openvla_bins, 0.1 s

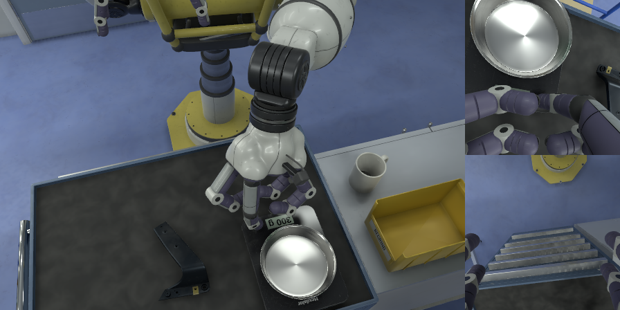R -185 -327 917, 2 55 84, 99 -12 6, 202, tips 29 -117 235, 29 116 235, -29 116 235, -29 -116 235. L 54 141 847, -7 84 53, -88 20 -44, 0, tips 0 0 235, 29 -18 173, -29 -18 173, -29 18 173. Camera 830, -1 -55 -84

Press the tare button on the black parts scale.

128 128 128 128 128 128 255 128 128 128 128 128 128 128 128 128 128 128 128 128 129 130 128 128 128 0 128 128 128 128 128 128 128 128 128 128 128 128
